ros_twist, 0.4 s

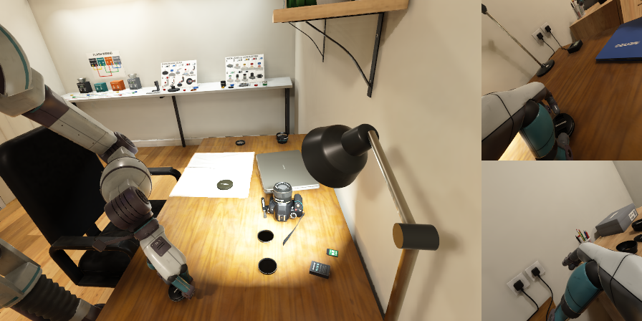R 460 -578 916, 88 32 -35, 39 -90 17, 119, tips 21 -14 152, 30 130 154, 6 130 155. L 409 -14 756, 9 4 -100, -72 69 -3, 29, tips 24 -25 135, 24 -92 137, 9 -56 79. Base. Camera 571 -462 1348, 7 88 -47, 99 -13 -9

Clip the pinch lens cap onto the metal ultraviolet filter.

right_twist: {linear: {x: 0.000, y: 0.000, z: 0.000}, angular: {x: 0.00, y: 0.00, z: 0.00}}
right_gripper: {position: 0.119}
right_thumb: {thumb_x: 0.000, thumb_y: 0.000, thumb_z: 0.000}
right_index: {index_x: 0.000, index_y: 0.000, index_z: 0.000}
right_middle: {middle_x: 0.000, middle_y: 0.000, middle_z: 0.000}
left_twist: {linear: {x: -0.001, y: -0.001, z: -0.012}, angular: {x: -0.13, y: 0.13, z: 0.00}}
left_gripper: {position: 0.014}
left_thumb: {thumb_x: 0.000, thumb_y: 0.000, thumb_z: 0.000}
left_index: {index_x: 0.000, index_y: 0.000, index_z: 0.000}
left_middle: {middle_x: 0.000, middle_y: 0.000, middle_z: 0.000}
cmd_vel: {linear: {x: 0.000, y: 0.000}, angular: {z: 0.000}}
